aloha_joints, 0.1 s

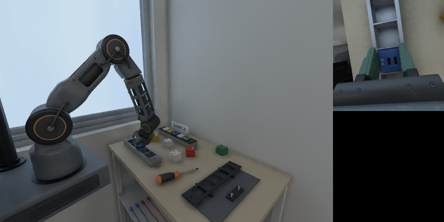R joints 12 38 124 -113 -45 -152, 431 50 59, 9 65 -76, 99 -16 -1, 37. Torso joints 520. Base. Camera -28 -588 438, 70 66 -26, 68 -73 -2
[0.202, 0.658, 2.163, -1.967, -0.787, -2.662, 0.39, 0.520, 0.000, 0.000, 0.000]

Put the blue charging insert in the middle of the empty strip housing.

[0.203, 0.654, 2.161, -1.974, -0.790, -2.654, 0.76, 0.520, 0.000, 0.000, 0.000]
